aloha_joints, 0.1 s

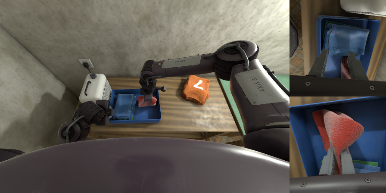R joints 86 11 -116 85 -61 -8 73, 476 -19 122, 12 0 -99, -99 -1 -12, 11. L joints -32 -1 3 143 -40 -88 -51, 337 191 212, 38 1 -93, 93 2 38, 38. Torso joints 826. Base. Head 0 60. Camera 121 1 760, 50 0 -87, 0 -100 0
[-0.563, -0.016, 0.048, 2.501, -0.693, -1.542, -0.898, 0.34, 1.495, 0.187, -2.023, 1.476, -1.066, -0.147, 1.281, 0.10, 0.826, 0.000, 0.000, 0.000, -0.001, 1.048]

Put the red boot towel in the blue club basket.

[-0.563, -0.016, 0.048, 2.501, -0.693, -1.542, -0.898, 0.34, 1.470, 0.188, -2.032, 1.491, -1.053, -0.172, 1.295, 0.06, 0.826, 0.000, 0.000, 0.000, 0.000, 1.047]
